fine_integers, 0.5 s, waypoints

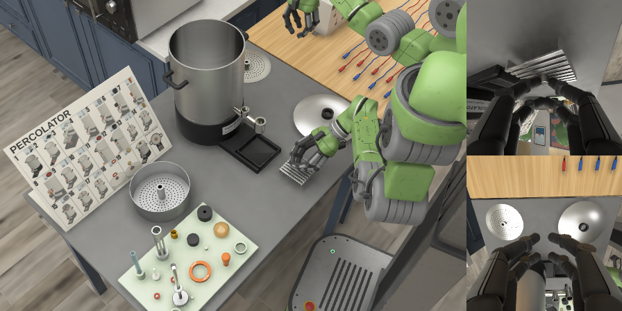R 494 -370 270, 0 0 -100, -97 26 0, 12, tips 19 -14 146, 18 14 147, -18 14 147, -18 -14 146. L 337 -34 62, 50 50 -71, -71 71 0, 8, tips 18 12 147, 18 -12 147, -18 -5 145, -18 5 145. Base. Camera 137 813 1256, 26 -53 -81, -89 -45 1
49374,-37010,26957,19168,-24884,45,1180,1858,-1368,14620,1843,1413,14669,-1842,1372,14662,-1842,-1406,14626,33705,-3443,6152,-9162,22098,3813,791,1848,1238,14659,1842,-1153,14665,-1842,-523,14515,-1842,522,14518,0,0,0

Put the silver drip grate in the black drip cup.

49368,-37037,26947,19164,-24880,60,1178,1857,-1375,14620,1842,1407,14668,-1842,1354,14657,-1842,-1410,14622,38316,-8758,12803,-9172,22080,3825,5,1849,-1434,13142,1842,2603,12259,-1842,2742,12250,-1842,-2743,12253,12,0,-1
